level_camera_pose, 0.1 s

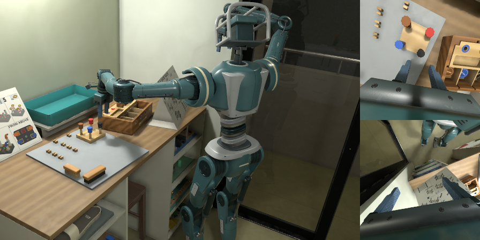R 278 397 1811, -1 100 0, -61 -1 -79, 110. L -349 715 1524, -8 100 3, 39 0 92, 46. Base. Camera 869, 3 43 90, 100 -7 0
R569599703499600500439499421110 L413679631492600503539500592046 B500500500

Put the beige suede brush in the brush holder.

L410680617490599504541500591046
